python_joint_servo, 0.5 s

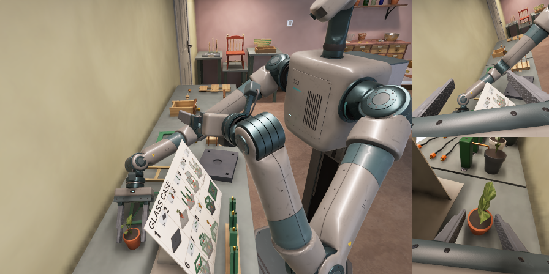R joints 53 13 -51 58 -98 55 -51, 786 39 40, 24 73 -64, 95 -31 0, 70. L joints 46 22 -6 123 -81 86 -28, 513 62 445, 7 -96 -25, -96 0 -26, 128. Torso joints 742. Base. Camera 700 641 724, -26 -83 -49, -95 32 -4
right.servo_j([0.930, 0.224, -0.897, 1.020, -1.715, 0.961, -0.893])
right.gripper.move(0.070)
left.servo_j([0.807, 0.392, -0.107, 2.151, -1.422, 1.508, -0.495])
left.gripper.move(0.128)
torso.move(0.742)
base.move(0.000, 0.000, 0.000)

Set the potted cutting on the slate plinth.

right.servo_j([0.933, 0.223, -0.898, 1.017, -1.714, 0.965, -0.889])
right.gripper.move(0.061)
